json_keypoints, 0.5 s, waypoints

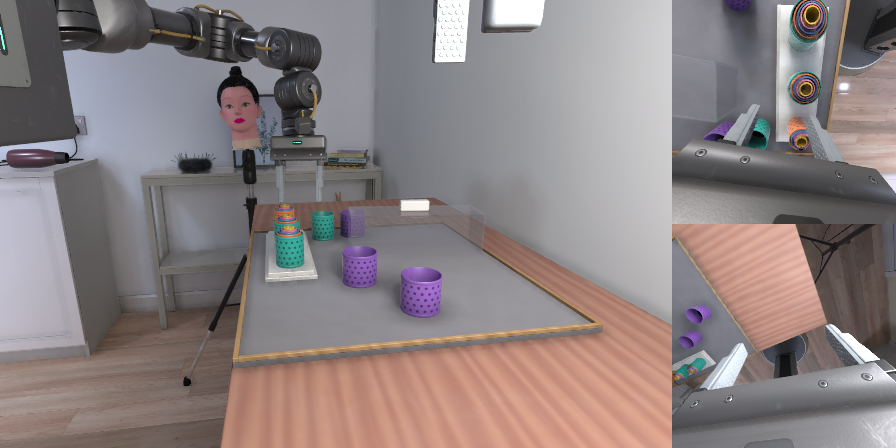R 574 -136 1134, 0 0 -100, 0 -100 0, 110. L 391 452 920, 2 -17 -99, -100 -2 -2, 66. Camera 517 -375 1094, -6 96 -27, 100 6 -1
{"right": {"points": [573.8, -136.3, 1254.2, 573.8, -71.4, 1134.1, 573.8, -201.4, 1134.2]}, "left": {"points": [388.5, 472.3, 1038.3, 348.0, 451.5, 919.2, 433.8, 453.3, 920.7]}}

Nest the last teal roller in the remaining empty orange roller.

{"right": {"points": [574.0, -136.2, 1254.2, 574.0, -71.3, 1134.2, 573.9, -201.3, 1134.2]}, "left": {"points": [425.6, 522.6, 1021.4, 384.4, 531.8, 901.2, 466.9, 508.3, 901.7]}}
